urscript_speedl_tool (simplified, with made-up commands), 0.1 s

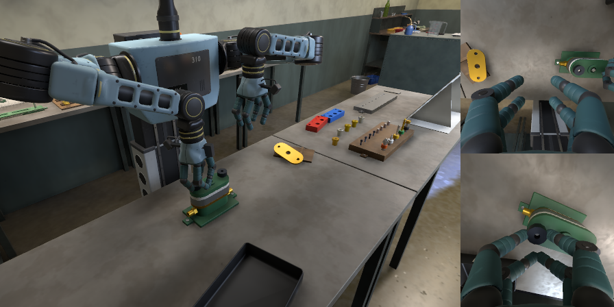R -85 436 609, 9 99 -5, 41 0 91, 21, tips 19 -19 130, 19 19 130, -19 5 126, -19 -5 126. L 59 320 763, 0 100 0, -72 0 -70, 38, tips 19 27 131, 19 -27 131, -19 -27 131, -19 27 131. Base. Camera 554, -1 49 87, 100 2 0

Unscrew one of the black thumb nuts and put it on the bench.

right: speedl(in_tool([0.005, 0.035, -0.001, -0.22, -0.01, -2.02]), a=5)
right: rq_move(240)
right: set_thumb([0.000, 0.000, 0.000])
right: set_index([0.000, 0.000, 0.000])
right: set_middle([0.000, 0.000, 0.000])
right: set_ring([0.000, 0.000, 0.000])
left: speedl(in_tool([0.000, 0.000, 0.000, 0.00, 0.00, 0.00]), a=5)
left: rq_move(168)
left: set_thumb([0.000, 0.000, 0.000])
left: set_index([0.000, 0.000, 0.000])
left: set_middle([0.000, 0.000, 0.000])
left: set_ring([0.000, 0.000, 0.000])
set_base([0.000, 0.000, 0.00])
